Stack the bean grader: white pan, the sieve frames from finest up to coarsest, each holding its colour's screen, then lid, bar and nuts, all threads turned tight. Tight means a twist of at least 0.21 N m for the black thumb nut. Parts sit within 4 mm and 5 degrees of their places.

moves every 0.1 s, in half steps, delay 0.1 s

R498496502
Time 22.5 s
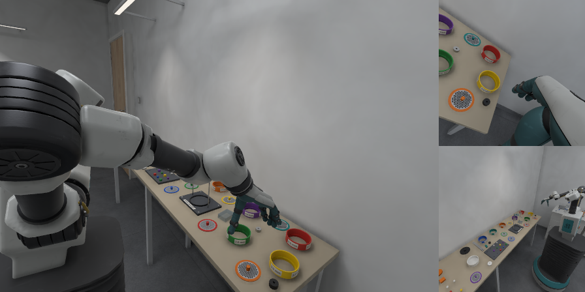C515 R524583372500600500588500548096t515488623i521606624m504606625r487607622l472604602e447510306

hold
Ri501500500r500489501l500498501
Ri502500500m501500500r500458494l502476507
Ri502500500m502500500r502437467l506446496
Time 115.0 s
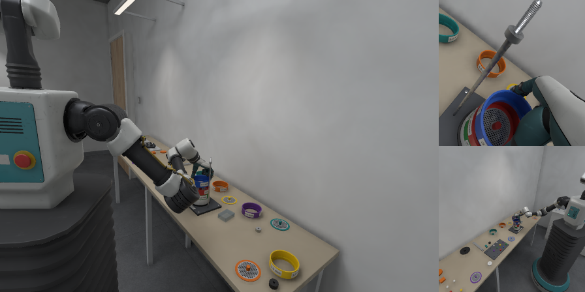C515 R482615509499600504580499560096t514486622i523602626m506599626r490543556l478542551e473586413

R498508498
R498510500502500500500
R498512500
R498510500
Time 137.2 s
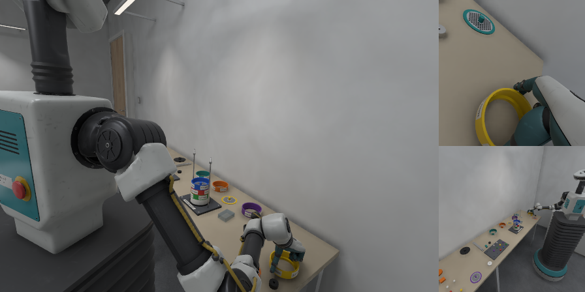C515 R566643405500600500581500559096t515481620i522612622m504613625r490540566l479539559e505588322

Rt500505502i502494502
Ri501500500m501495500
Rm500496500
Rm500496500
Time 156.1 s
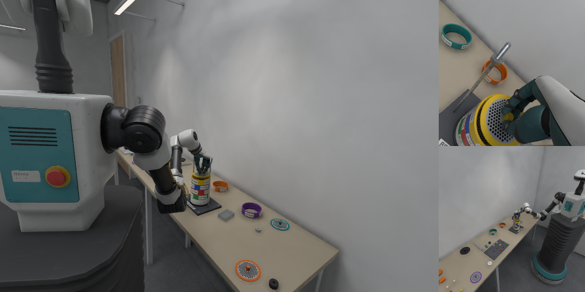C515 R482603509500600501569499572005t514536625i524556626m506557625r490543556l478542551e461597423

R498522498
R498526498
R498528498
R496522497502500498500
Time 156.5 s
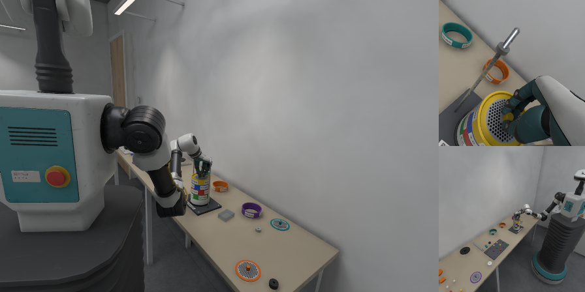C515 R482609509500600502569498572005t514536625i524556626m506556625r490543556l478542551e461600419

R496514497
hold
hold
Rt503510497i498493497m500497499
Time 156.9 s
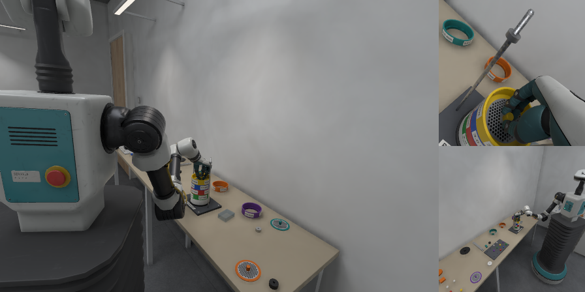C515 R482612509501600503569497572005t514536625i524556626m506557625r490543556l478542551e461600417

R500492498t501503499i499498499m500499500
R500474498t500499500i500501500m500501500
R498456498t500497500i500503500m500503500
R498448498t500495500i500505500m500505500
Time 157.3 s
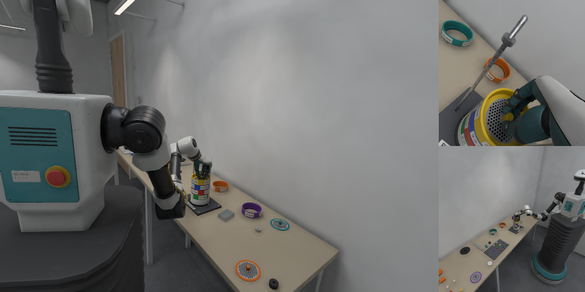C515 R482608509501600503569497572009t514534625i524558626m506558625r490543556l478542551e461599419

R504450501t501484499i502519499m500518499r500499502l501498502
R520458505t501475500i499522500m500526500r500498506l500499503
R538468505498504502500t501467500i499532500m500531501r500499504l501498506
R564476505498508502500t501470499i498530499m500532500r500499503l500499503
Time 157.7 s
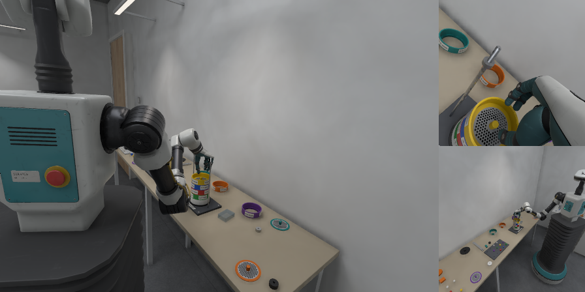C515 R485601509501600503569497572048t515516625i525577626m506579625r490541560l478541553e463597423

R584482504500510500500t500479498r500500502l501498503
R592490495500508500500t500488498l501499503
R590498481500508500500i500505499r500500502
R590506467500510500500r500500502l500500502
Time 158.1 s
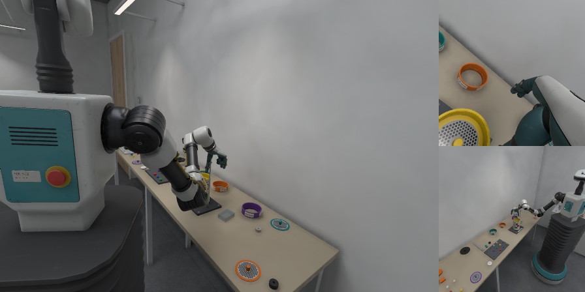C515 R505599509500600502574499567096t515488623i523604625m506606625r490541563l479539558e484591421

R587514456500512500500r500500502
R586524450500514500500r500500502
R584532448500516500500
R582542451498518500500
